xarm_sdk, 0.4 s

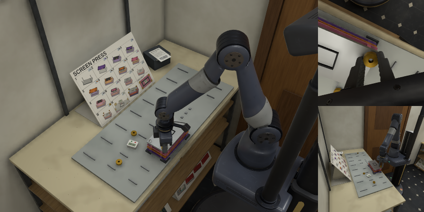R 377 188 103, 0 0 -100, -67 74 0, 25. Base. Camera -94 852 1153, 42 -57 -71, -80 -60 -1
arm.set_servo_cartesian([377.4, 187.8, 103.0, 179.9, 0.2, -137.9])
arm.set_gripper_position(194)
base.move(0.0, 0.0, 0.0)

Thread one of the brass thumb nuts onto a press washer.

arm.set_servo_cartesian([377.7, 187.3, 103.4, 179.9, 0.1, -137.9])
arm.set_gripper_position(310)
base.move(0.2, -0.1, 0.0)
